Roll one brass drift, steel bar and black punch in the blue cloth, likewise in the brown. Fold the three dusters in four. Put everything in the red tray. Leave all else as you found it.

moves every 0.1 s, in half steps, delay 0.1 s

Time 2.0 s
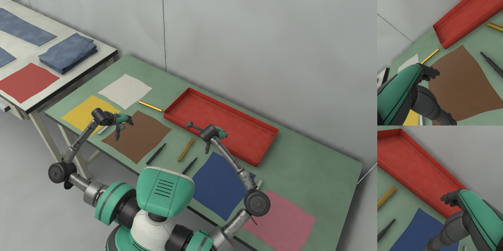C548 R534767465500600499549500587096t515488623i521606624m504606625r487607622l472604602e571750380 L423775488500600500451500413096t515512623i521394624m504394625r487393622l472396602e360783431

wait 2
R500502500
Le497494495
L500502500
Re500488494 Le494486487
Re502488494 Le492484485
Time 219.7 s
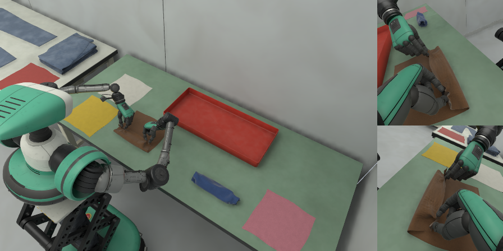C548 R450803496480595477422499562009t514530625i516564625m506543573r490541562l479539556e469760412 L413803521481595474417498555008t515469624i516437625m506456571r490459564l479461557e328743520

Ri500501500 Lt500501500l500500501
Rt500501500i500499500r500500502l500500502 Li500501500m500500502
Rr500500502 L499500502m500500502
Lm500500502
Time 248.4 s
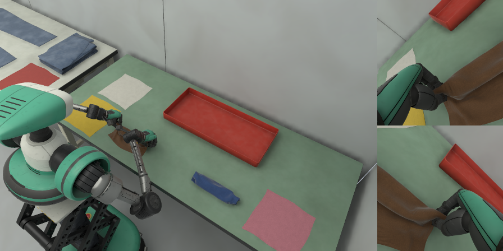C548 R450802488501600503553497585000t519539625i523553627m508549625r488547622l472549609e462774387 L406802520502600502436503424000t515461625i522447626m504451625r488453622l472451610e305746517

R508480509 L505480510503500497500
R507480511503500497500 L506478513503500497500
R508482509503500497500 L507482511503500497500
R504486506 L506488508
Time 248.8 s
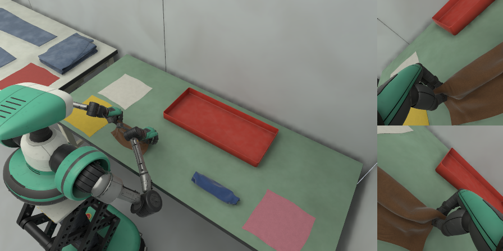C548 R451799491503600505553494584000t519539625i522553627m508549625r488547622l472549609e463774388 L408798522504600504436506423000t515461625i522447626m504451625r488453622l472451610e305745517

hold
R502496501
L498496499
hold
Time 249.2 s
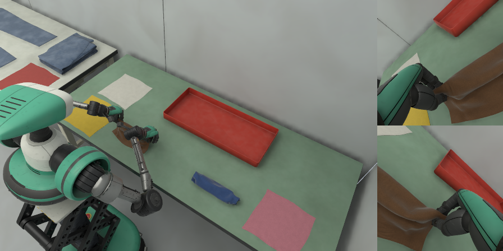C548 R452798491504600505553494584000t519539625i522553627m508549625r488547622l472549609e463773389 L408797523504600505436507423000t515461625i522447626m504451625r488453622l472451610e306745518

hold
hold
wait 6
R502492501503500499500 L501492503503500499500
R504486506505500497500 L504486508503500497500
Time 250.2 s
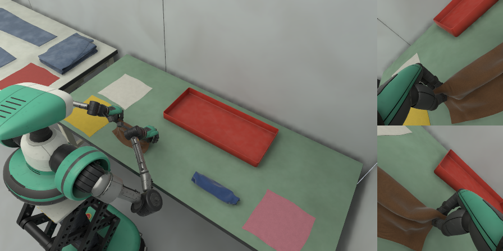C548 R452798492504600505553494584000t519539625i522553627m508549625r488547622l472549609e463773389 L408797523504600505436507423000t515461625i522447626m504451625r488453622l472451610e306745517

R509478511508500496500 L506478513506500496500
R511474516508498496500 L509474516506500494500
R514470520508498494500 L513470519509500492500
R516468520511500493500 L516468522511500491500
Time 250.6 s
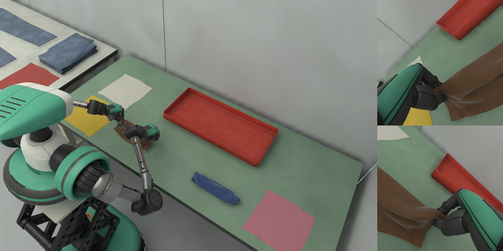C548 R454795494506599509553489584000t519539625i522553627m508549625r488547622l472549609e464773390 L410794526507599508436511424000t515461625i522447626m504451625r488453622l472451610e306744518

R518470523513500492500 L517470525512500489500
R518474523513500492500 L518474523512500489500
R517478525513500492500 L515478524512500489500
R517480525513500492500 L517480525511500491500
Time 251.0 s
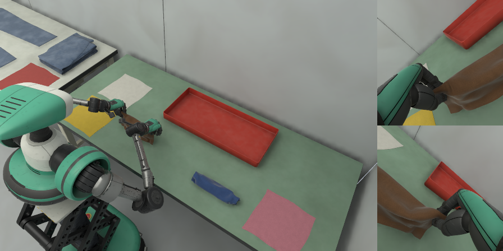C548 R457790499511598517552480583000t519539625i522553627m508549625r488547622l472549609e464772392 L414789531513598516437521425000t515461625i522447626m504451625r488453622l472451610e307744518

R516484522513500494500 L515484524511500491500
R513488517513500494500 L513488519510500491500
R508492509513500494500 L505492510510500491500e496498499
R503498499510500495500 L500496500509500492500
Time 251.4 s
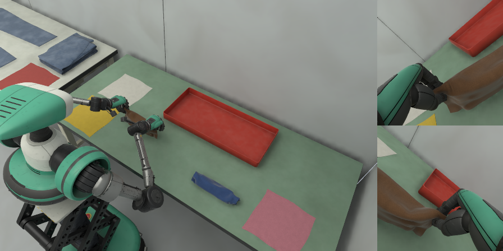C548 R461787504515595525550470581000t519539624i522553627m508549625r488547622l472549609e464772393 L417786536519595523439530427000t515461625i522447626m504451625r488453622l472451610e307744518

R493502489506500496500 L493502489506500494500
R487508481505500497500e501500479 L487508483504500495500
R484512478503500497500e500500475 L484512480503500497500
R485516476503500497500e499502472 L482514477503500497500
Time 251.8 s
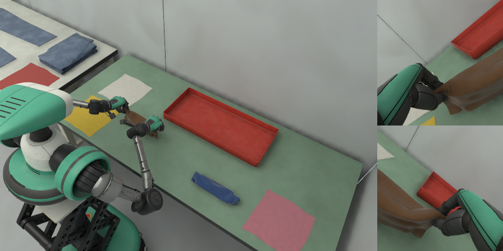C548 R460788503518594530549465579000t519539624i522553627m508549625r488547622l472549609e464773389 L417787535523593527440536428000t515461625i522447626m504451625r488453622l472451610e306745517

R483514475 L481516475
R482518473 L479518474
R481518475 L481516475
R483520475 L481518475
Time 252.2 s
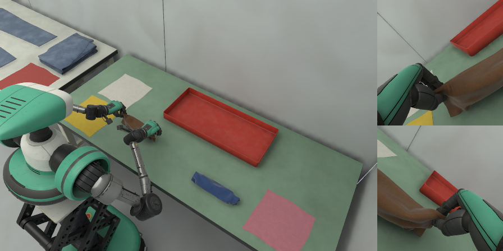C548 R457791499520593532549463579000t519539624i522553627m508549625r488547622l472549609e463773384 L413791530524593529441537429000t515461624i522447626m505451625r488453622l472451610e303747516

R485518476 L482518477499500502500
R484518478497500501500 L484518480497500503500
R487516481495500503500 L487516483497500503500
R489516482495500503500 L487516483497500503500
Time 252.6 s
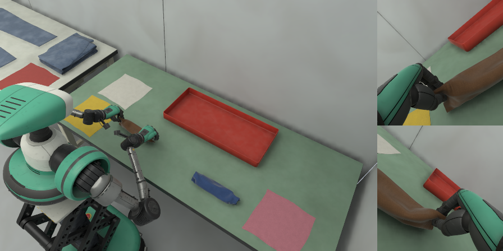C548 R454796494519593531549463579000t519539624i522553627m508549625r488547622l472549609e461774379 L410795526523593528440536428000t515460624i522447626m505451625r488453622l472451610e301748514

R491512484497500503500 L490512486497500503500
R491508489497500503500 L491508489
R494504492 L494504492497500501500
R497502495 L496502494
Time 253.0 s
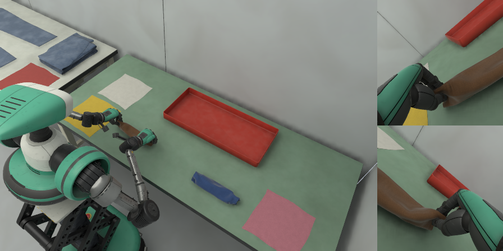C548 R451799491517594528550467580000t519539624i522553627m508549625r488547622l472549609e461774377 L408799523521594526440533428000t515460624i522447627m505451625r488453622l472451610e300749514

R499500496 L497500497
hold
hold
hold
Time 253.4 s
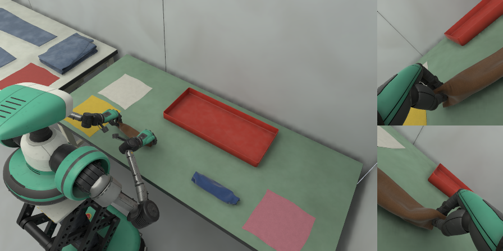C548 R451800490517595528550467580000t519539624i522553627m508549625r488547622l472549609e461774377 L407799522521595525440533427000t515460624i522447627m505451625r488453622l472451610e300750513

hold
R499500497497500501500 L497498497497500501500
R497504497495500503500 L497502497497500503500
R496506494494500504500 L496506494494500504500
R496508494492500506500 L496510494494500506500e503494503
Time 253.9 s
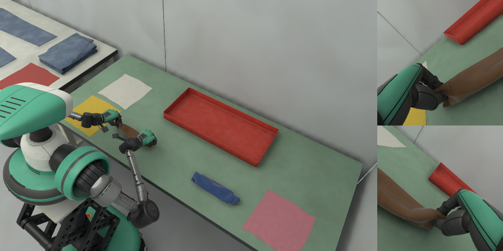C548 R451801490516595526550469581000t519539624i522553627m508549625r488547622l472549609e461774377 L407800522520595524439531427000t515460624i522447627m505451625r488453622l472451610e300750513

R496510492492500506500 L496510492492502506500e504492506
R496510492492500506500 L496510494492502506500
R496512492490500505500 L496510494491500508500
R497510495490500505500 L495508496491500508500
